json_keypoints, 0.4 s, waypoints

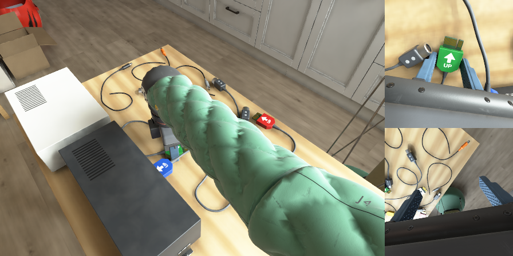R 847 -172 274, 0 0 -100, 0 -100 0, 110. L 790 205 13, 0 0 -100, -37 93 0, 46. Camera 693 594 556, 7 -65 -76, -100 -9 -2
{"right": {"points": [847.0, -171.7, 393.9, 846.6, -107.0, 273.7, 846.6, -237.0, 274.0]}, "left": {"points": [790.1, 205.6, 132.6, 777.8, 236.0, 12.6, 802.0, 174.8, 12.6]}}

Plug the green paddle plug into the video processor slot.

{"right": {"points": [847.1, -171.7, 395.3, 846.7, -107.0, 275.1, 846.8, -237.0, 275.5]}, "left": {"points": [789.9, 205.7, 132.9, 785.1, 217.3, 12.8, 794.5, 193.3, 12.9]}}
